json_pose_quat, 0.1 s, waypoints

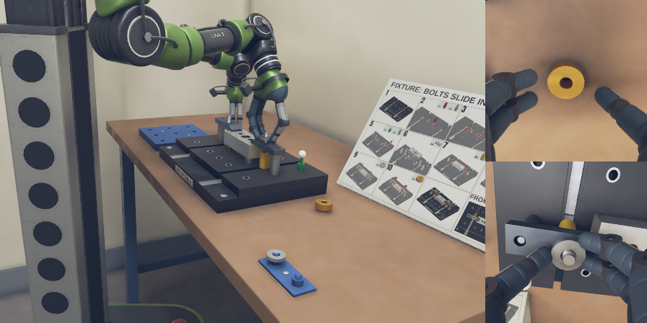R 370 -14 133, -1 1 -100, -64 77 1, 24, tips 0 -21 145, 12 20 146, -12 21 146. L 308 398 42, 0 -1 -100, -7 100 -1, 52, tips 0 35 145, 12 -34 147, -12 -34 147. Base. Camera 250 -1009 413, 6 94 -33, 100 -5 5
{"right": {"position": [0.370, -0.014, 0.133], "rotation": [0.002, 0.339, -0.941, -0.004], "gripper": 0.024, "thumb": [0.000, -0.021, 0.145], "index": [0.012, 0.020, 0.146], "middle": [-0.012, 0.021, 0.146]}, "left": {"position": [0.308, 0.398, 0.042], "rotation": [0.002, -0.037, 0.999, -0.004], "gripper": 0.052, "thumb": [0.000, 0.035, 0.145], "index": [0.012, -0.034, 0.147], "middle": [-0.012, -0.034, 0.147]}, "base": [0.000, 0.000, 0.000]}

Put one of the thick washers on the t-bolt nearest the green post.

{"right": {"position": [0.370, -0.013, 0.130], "rotation": [0.003, 0.340, -0.940, 0.001], "gripper": 0.009, "thumb": [0.000, -0.013, 0.143], "index": [0.012, 0.014, 0.145], "middle": [-0.012, 0.016, 0.145]}, "left": {"position": [0.308, 0.399, 0.042], "rotation": [0.002, -0.038, 0.999, -0.001], "thumb": [0.000, 0.036, 0.145], "index": [0.012, -0.035, 0.147]}, "base": [0.000, 0.000, -0.001]}
